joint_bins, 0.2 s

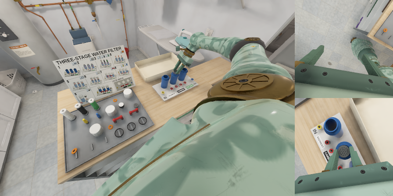R joints 57 83 -68 60 145 -89 -66, 386 -615 131, 18 36 -92, 88 -48 -1, 32. L joints -17 87 45 115 159 -149 86, 318 466 334, 0 0 -100, 0 -100 0, 110. Torso joints 407. Base. Head -43 52. Camera 99 -52 576, 44 -42 -79, -69 -73 0

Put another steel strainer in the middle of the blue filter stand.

128 127 128 126 128 128 127 62 128 128 128 128 128 128 128 255 128 128 128 128 128 128
